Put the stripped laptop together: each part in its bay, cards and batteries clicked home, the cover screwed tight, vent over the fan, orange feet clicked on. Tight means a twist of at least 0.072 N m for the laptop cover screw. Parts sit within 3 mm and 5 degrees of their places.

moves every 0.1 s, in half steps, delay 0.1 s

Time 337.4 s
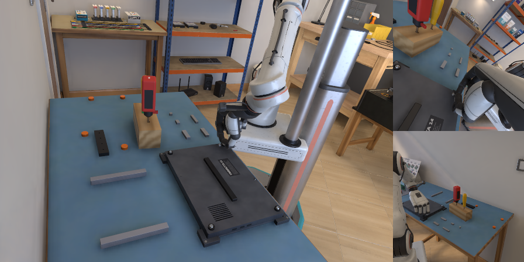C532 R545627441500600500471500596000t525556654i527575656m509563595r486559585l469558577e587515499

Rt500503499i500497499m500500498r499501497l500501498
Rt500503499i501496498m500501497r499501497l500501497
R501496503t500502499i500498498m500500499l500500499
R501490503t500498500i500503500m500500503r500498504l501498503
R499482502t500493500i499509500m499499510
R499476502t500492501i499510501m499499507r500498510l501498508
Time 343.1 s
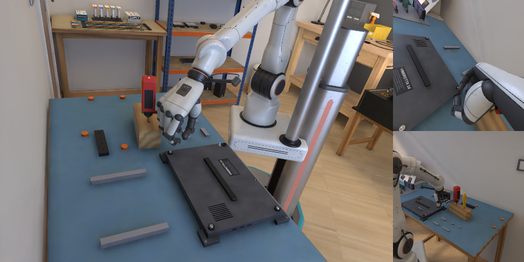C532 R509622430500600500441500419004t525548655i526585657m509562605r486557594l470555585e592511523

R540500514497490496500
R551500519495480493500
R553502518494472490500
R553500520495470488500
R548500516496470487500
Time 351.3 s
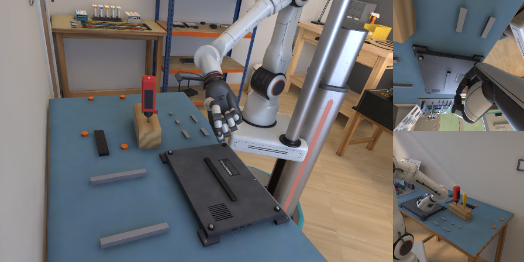C532 R538605421506505400542591507000t524552655i527575657m509564589r486562580l468559572e597510528

R495514509510530454500
R497514510512530455500
R500516509512530455500
R502516510512530455500
R502516510512530455500
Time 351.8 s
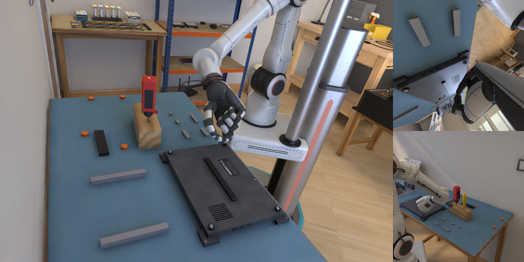C532 R535610423481519404577564498000t524552655i527575657m509564589r486562580l468559572e595510527

R503516511513528453500
R505518512513528453500
R508520511512528455500
R511520510511528452500
R511524510510526454500
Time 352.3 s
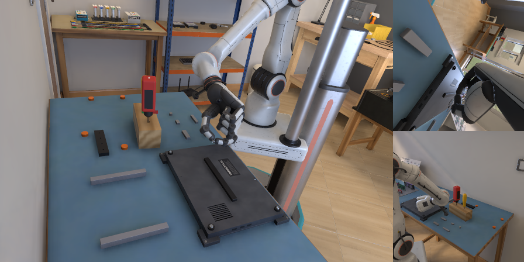C532 R536617426469542415594527479000t524552655i527575657m509564589r486562580l468559572e593510525

R511528510509522460500
R507524508507516474500
R504512505
hold
R501498503500500500500
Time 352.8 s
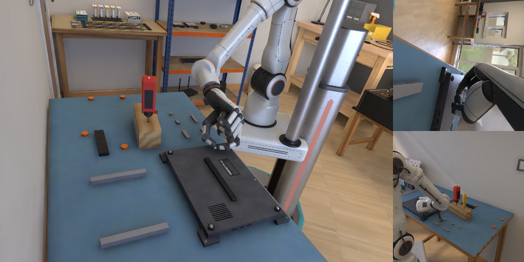C532 R538623428470557424593500463000t524552655i527575657m509564589r486562580l468559572e589511523

hold
hold
R500508500
R502516501
R502516501
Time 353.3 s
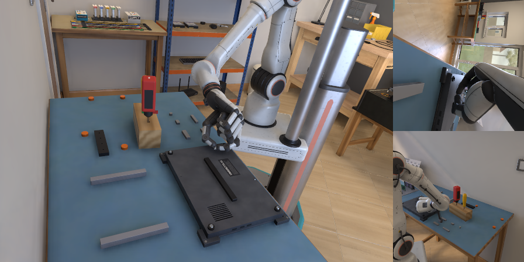C532 R538625428470557424593500463000t524552655i527575657m509564589r486562580l468559572e589511523

R502512501
hold
hold
Rt500504498i500496498
R501500503t500501499i500499499
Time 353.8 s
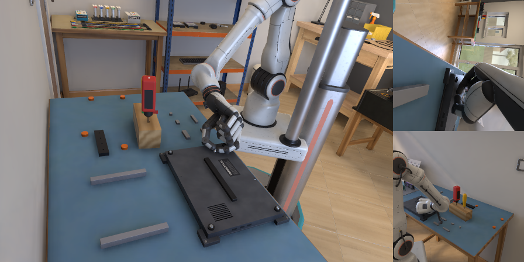C532 R538627428470557424593500463000t524552655i527575657m509564589r486562580l468559572e587511522

Rt500499500i500501500
R499498502t500498500i500502500
R499496502t500497500i500503500
R500492500t500497500i500503500
R502484501t500495500i499508500m500499505r500498503l501498503
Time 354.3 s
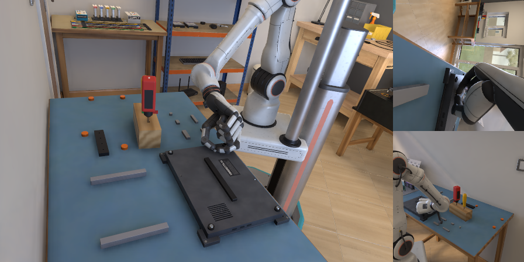C532 R538626428470557424593500463000t524550655i526577657m509564589r486562580l468559572e587511522

R501478503t500497500m500498510r500498504l500499505
R501474503t500499500m500497511r500497509l501497508
R499474502t500501500m499500509r500499506l501498507
R500482500m500500503r500499504l500500504
Rm500500503r500500503l501500502
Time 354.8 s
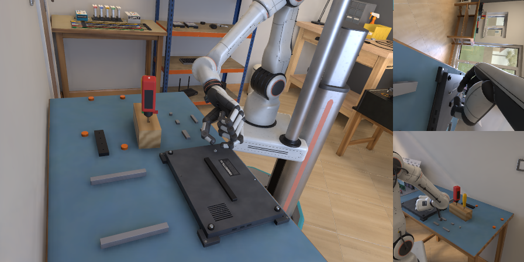C532 R538621428470557424593500463004t524547655i525585657m509561602r486558588l469556581e591511524

Rm500500503r500500503l501500502
R501498503r500500503l501500502
R502494505501496498500r500500503l500500502
R510478512504484497500r500499502l500499502
R515460519508472497500r500499502
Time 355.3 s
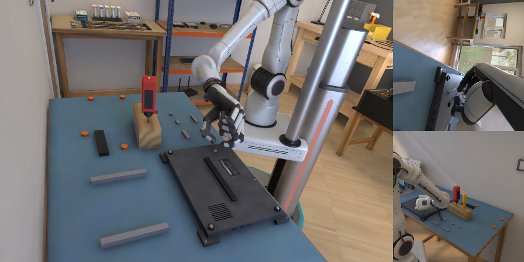C532 R538620428472558423594500466004t524548655i525585657m509561605r486558592l469556584e592511525

R519452525513454497500
R518456527517440498500l501500500
R515462528521434499500
R514466525522434500500
R513468523521434502500
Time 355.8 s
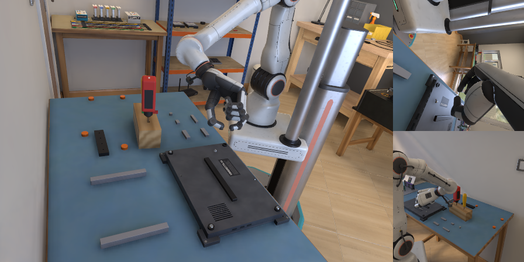C532 R545609435509568428599501513004t524548655i525585657m509561605r486557594l470555585e586511521

R511470522521434506500
R509474522520434508500
R509478522518434509500
R502482526517434511500
R495488527515434514500
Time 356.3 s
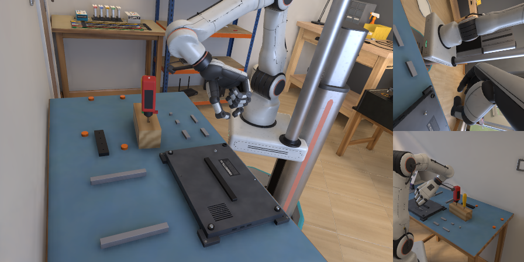C532 R549602443539581456574501567004t524548655i525585657m509561605r486557594l470555585e577514511

R489498526514434516500
R484504523511434517500
R479510519509434518500
R477514518508434520500
R477516515505434521500
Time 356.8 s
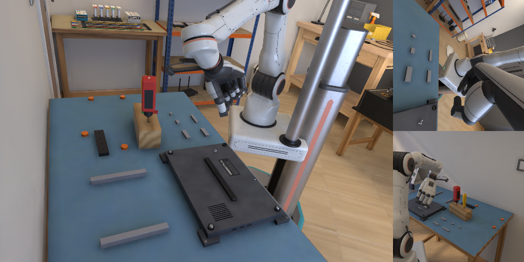C532 R545603451542590490522501597004t524548655i525585657m509561605r486557594l470555585e577516504

R476516512501436521500
R474518511498434521500
R474520511495434522500
R474522511492434520500
R471522512489434521500
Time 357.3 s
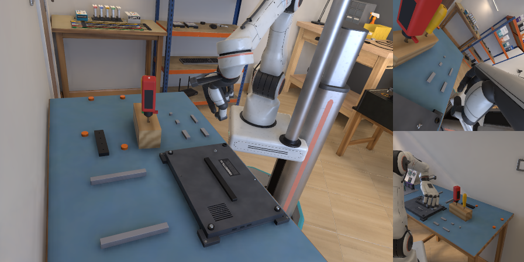C532 R537609456524597509462501593004t524548655i525585657m509561605r486557594l470555585e584514506

R468522510487436520500
R466526509486436518500
R461528509483434516500
R459530510482438513500
R460530509484450510500
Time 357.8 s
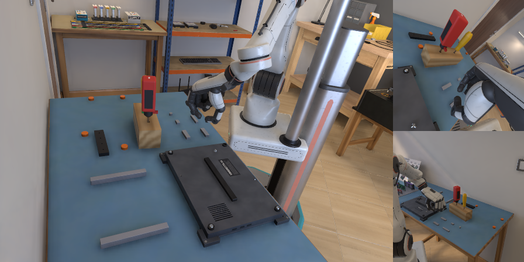C532 R526616458505600506416501555004t524548655i525585657m509561605r486557594l470555585e594510523

R464528504489468508500
R479516502493484505500
hold
R499498502
hold
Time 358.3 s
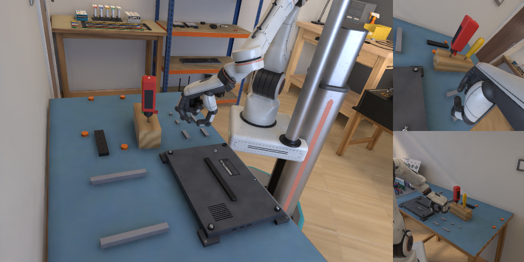C532 R520621458501600500407501536004t524548655i525585657m509561605r486557594l470555585e598511531

hold
hold
R501500503
hold
R499500502
R499500502
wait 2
R514498482508502497500
R526498462516506495500
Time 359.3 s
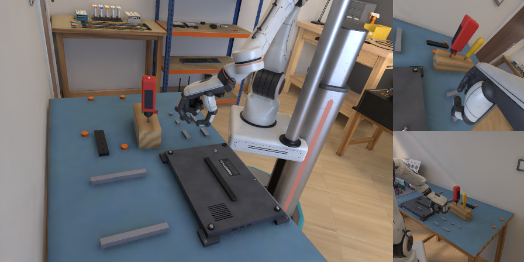C532 R519622458500600500407501537004t524548655i525585657m509561605r486557594l470555585e598511531

R527498451525508490500
R523500456530510486500
R521502459531512482500
R519502463531512482500
R518502464531512482500
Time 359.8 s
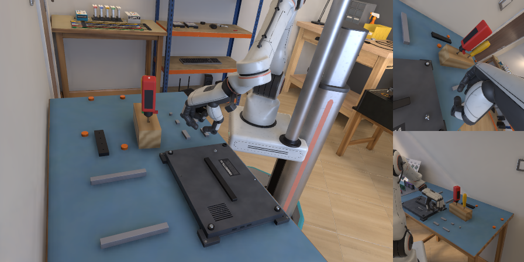C532 R526621449510597521410500544004t524548655i525585657m509561605r486557594l470555585e589512510

R518502464532512481500
R518504464532512481500
R518504464530512482500
R521504464529512479500
R522504462529512479500
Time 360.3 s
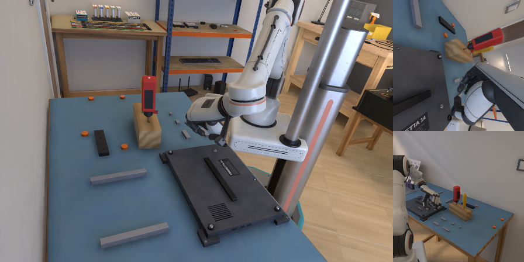C532 R532621440529584546416499554004t524548655i525585657m509561605r486557594l470555585e579523484

R525504461523510482500
R525504461515506488500
R516502477
R508502493502502496500
hold
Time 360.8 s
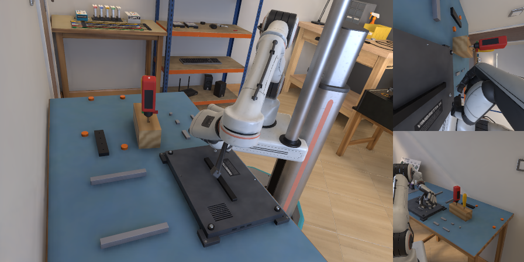C532 R538621431541571557420499560004t524548655i525585657m509561605r486557594l470555585e574536468

hold
R499510502
R499522502498500499500
R499524502
R499520502
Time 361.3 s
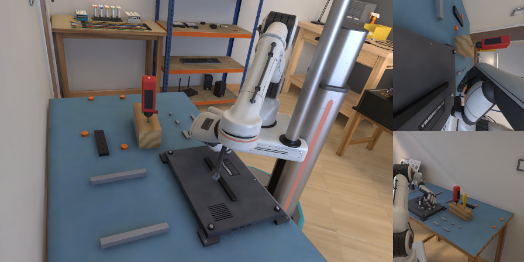C532 R538624431543570557420500560004t524548655i525585657m509561605r486557594l470555585e574537468

R501514503
R502508501
hold
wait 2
Rt500505500i500495500
R501498503
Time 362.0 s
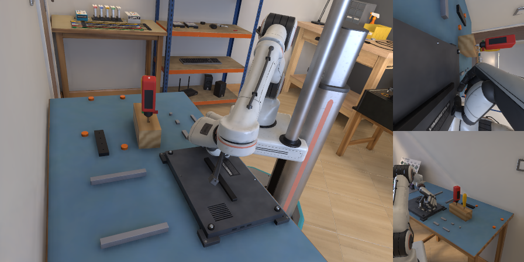C532 R538627431543571556420500560004t524548655i525585657m509561605r486557594l470555585e573538467

hold
Rt501504500i501495500
Rt500503500i500495500
Rt500503500i501495500
Rt500504500i501495500
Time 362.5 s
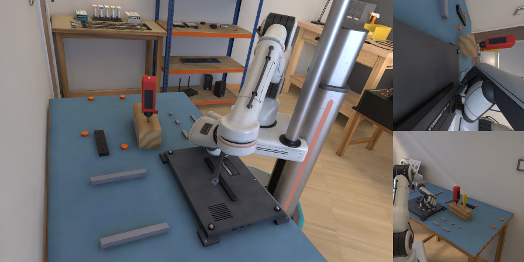C532 R538627431543571556420500560000t525554655i526579657m509561605r486557594l470555585e573537467

Rt500500499i500499499
Rt500502498i500497498m500500499r500500499l500500499
R502500501t501504497i501495497m500500496r500500496l501500496
Rt501504498i501496498m500500495
Rt501503498m500500495r500500496l501501496
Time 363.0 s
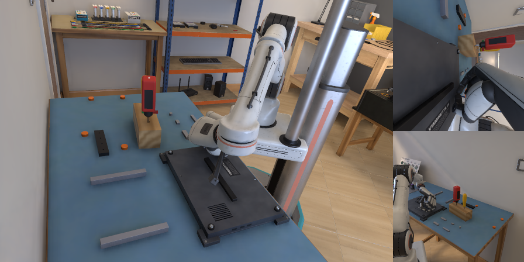C532 R538627431543571556420500560000t524555655i526578657m509561603r486557592l470555583e573537467

R499498502t500502499i500498499m500500495r500500496l500501496
R499496502r500501496
R501490503m500501497l500501498
R501482503m500501499r499502499
R501476503499502502500
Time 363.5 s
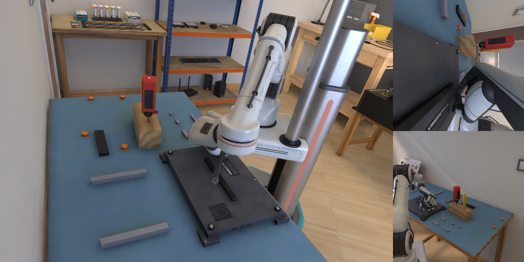C532 R538626431543571556420500560000t524554655i526577657m509562596r486558586l470557578e573537467

R505472507493504505500
R508470515488504510500
R511472519481506515500
R510482516477508519500
R511486514473508522500
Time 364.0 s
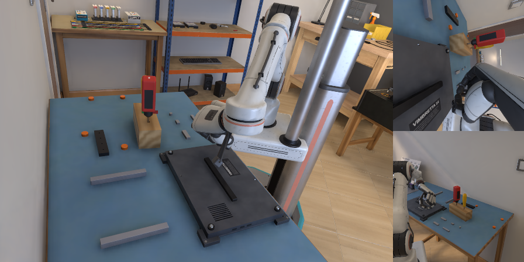C532 R539620433539578548422500563000t524554655i526577657m509562596r486559586l470557578e577530475

R511488514472508524500
R511488514472510524500t501503498i501497498m500500499r500500499l500500499
R511488514474510525500t501504498m500500498r500501498l500500498
R511488514476510524500i501496498m500500497r500501497l500501497
R511490514476508524500m500501496r500501497
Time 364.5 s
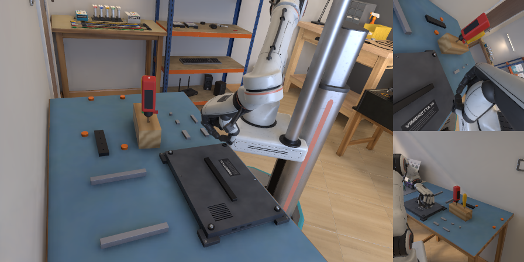C532 R541618435523594524428500569000t525554655i527577657m509563595r486559585l469557577e584518492

R511492514476508526500t500503499i500497499r500501497
R511492514476510526500t500504498i500497498m500500499r500501499
R511492514476510526500t500502499i500498499m500500501l501500501
R511494514477510527500m500499503r500499502l501499502
R512494515478508525500m500499504r500499503
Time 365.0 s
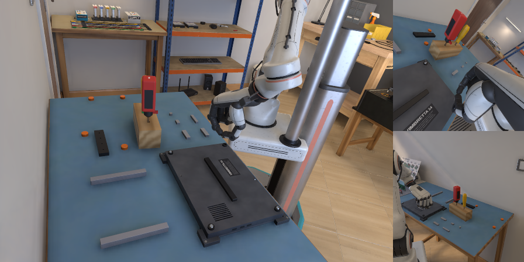C532 R543616437501600500434500575000t524554655i526577657m509563592r486560582l469558575e591512508

R512496515478508525500l501499502
R514496516477510527500
R514500516480510526500
R515506519485508521500
R513512518490504515500
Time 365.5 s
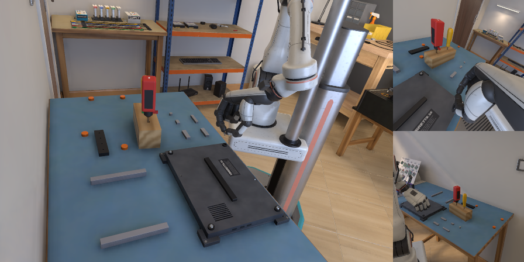C532 R545615439475595481440500580000t524554655i526577657m509562595r486559585l470557577e595511520

R509508514495502506500
hold
hold
R499500502
R499502502
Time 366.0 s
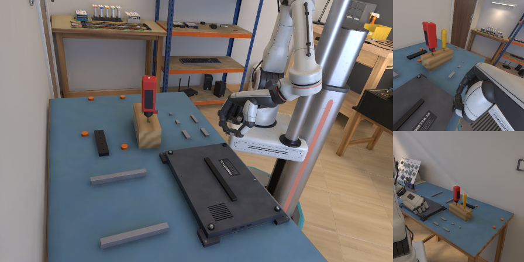C532 R546617441468592477442500581000t524554655i526577657m509562595r486559585l470557577e596510523

R499514502
R502526501
R502530501
R501526503
R501520503
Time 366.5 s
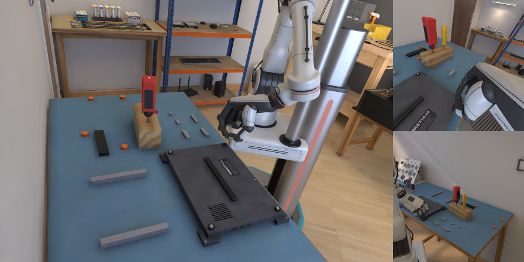C532 R547622441468592477442500581000t524554655i526577657m509562595r486559585l470557577e595511520

R501516503
R499512502
R499508502
hold
hold
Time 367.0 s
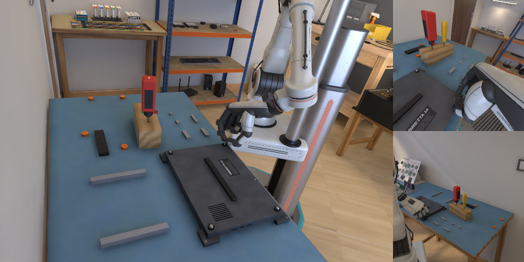C532 R547626441469592477442500581000t524554655i526577657m509562595r486559585l470557577e595511517

hold
hold
hold
R499498502
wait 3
R499500502
R499504502
hold
R499504502
